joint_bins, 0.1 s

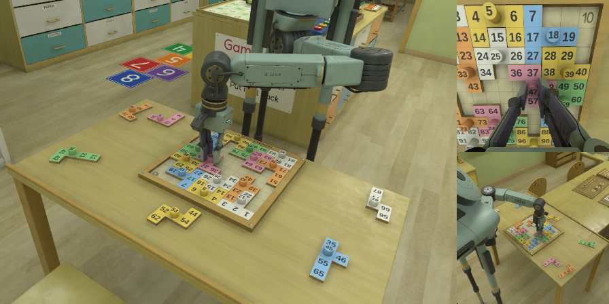R joints -47 100 90 121 81 86 -62, 628 -100 40, 0 0 -100, -20 -98 0, 19. Torso joints 550. Base. Camera 1390 178 603, -79 -24 -56, -34 94 8

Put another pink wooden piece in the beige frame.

128 128 129 128 129 128 128 24 128 128 128 128
